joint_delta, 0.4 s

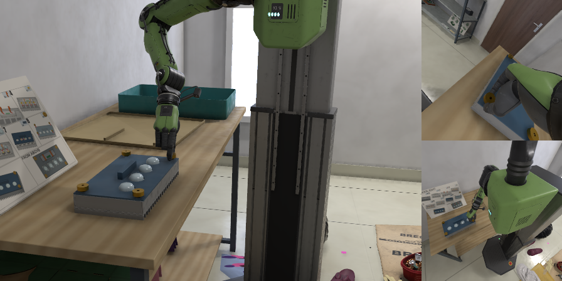R joints -60 62 131 -29 47, 227 -278 68, 1 0 -100, 95 31 1, 12, tips 16 29 125, 15 66 126, 7 44 70, -10 42 62. Torso joints 788. Base. Camera 1295 256 461, -89 -35 -28, -36 93 2

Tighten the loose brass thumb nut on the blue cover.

R500500501499501504t487499500i513501500m500500499r500500500 B500500500
